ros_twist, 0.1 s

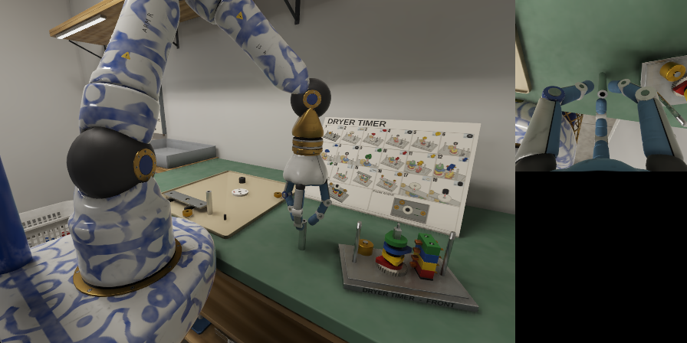R 340 -183 72, 0 0 -100, -33 -94 -1, 26, tips 0 -21 146, 18 10 146, -18 11 146. Base. Camera -96 -367 320, 79 55 -29, 57 -82 0

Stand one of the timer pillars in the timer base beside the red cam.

twist: {linear: {x: 0.001, y: 0.000, z: -0.003}, angular: {x: 0.00, y: 0.00, z: 0.00}}
gripper: {position: 0.024}
thumb: {thumb_x: 0.000, thumb_y: 0.024, thumb_z: 0.001}
index: {index_x: -0.021, index_y: -0.010, index_z: 0.000}
middle: {middle_x: 0.020, middle_y: -0.015, middle_z: -0.002}
cmd_vel: {linear: {x: 0.000, y: 0.000}, angular: {z: 0.00}}
